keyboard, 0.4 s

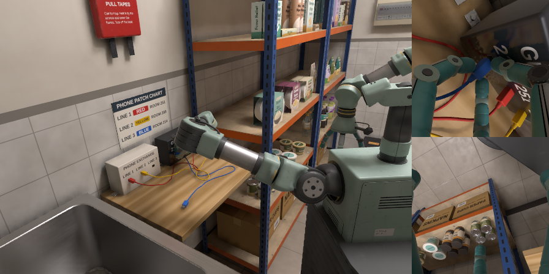R 498 485 933, 0 100 0, -100 0 1, 142, tips 0 -82 147, 71 41 147, -71 41 147. L -154 538 1109, -56 74 37, -60 -67 44, 21, tips 0 23 147, 17 -6 145, -14 -5 143. Base. Camera 600, -2 39 92, 100 6 0

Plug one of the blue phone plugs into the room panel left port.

L> d5 s3 i1 z4 index 2 -3 1 middle -4 -3 2
